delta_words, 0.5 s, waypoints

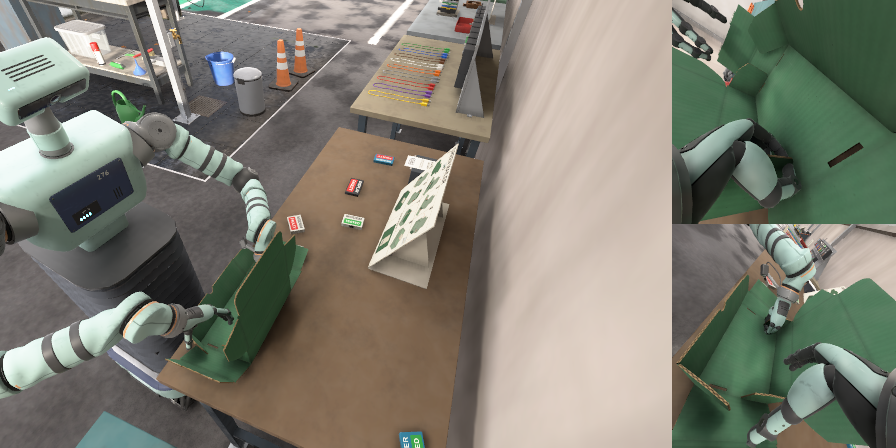R -268 767 375, 7 99 -9, 72 1 69, 81, tips 13 -10 103, 18 89 104, 3 89 106. L -161 896 566, 23 97 4, 8 -6 99, 0, tips 15 -27 89, 17 -38 88, 5 -37 53. Base. Camera 1695, 3 72 69, 100 -4 0

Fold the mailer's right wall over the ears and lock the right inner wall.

R left 65 up 7 near 103 tipaway 12 cw 19 tipright 7t500500500i500500499m500500500 L down 12 away 2 tipaway 0t502483492i503515490m500500500 B500500500
